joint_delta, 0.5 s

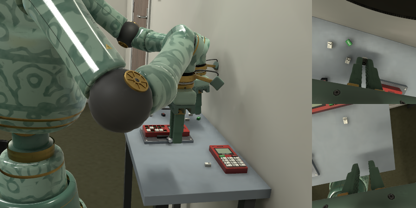R joints 40 46 -53 125 100 -128 108, 358 -208 879, 1 -1 -100, 1 -100 1, 20. L joints 56 20 -65 85 81 -109 94, 509 105 834, 12 1 -99, 7 -100 0, 9. Torso joints 348. Base. Camera 160 -924 1196, 19 93 -31, 98 -18 6

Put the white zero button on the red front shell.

L477518439688570445179497
